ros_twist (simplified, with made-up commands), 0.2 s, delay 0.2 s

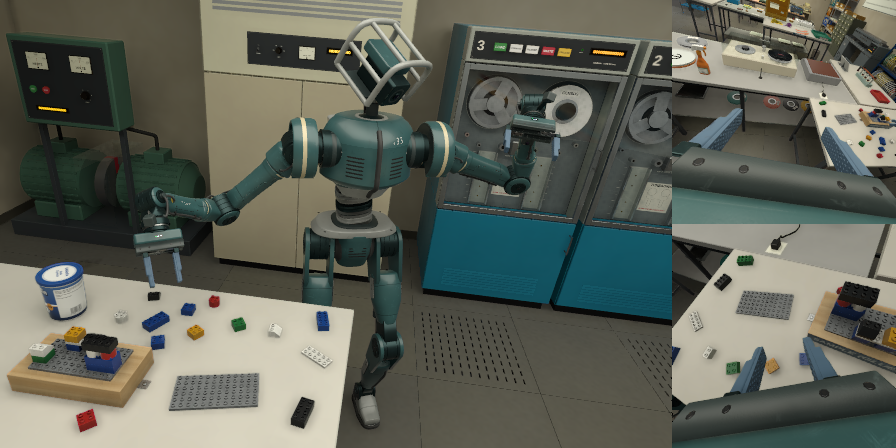R 370 -580 187, 65 19 -74, 30 -95 2, 52. L 330 356 513, 80 -42 -43, -46 -89 3, 110. Base. Camera 1333 -388 818, -87 20 -44, 19 98 7

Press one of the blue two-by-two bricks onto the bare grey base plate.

right_twist: {linear: {x: -0.011, y: -0.052, z: -0.218}, angular: {x: 0.03, y: 0.12, z: -0.39}}
right_gripper: {position: 0.052}
left_twist: {linear: {x: 0.000, y: 0.000, z: 0.000}, angular: {x: 0.00, y: 0.00, z: 0.00}}
left_gripper: {position: 0.110}
cmd_vel: {linear: {x: 0.000, y: 0.000}, angular: {z: 0.00}}
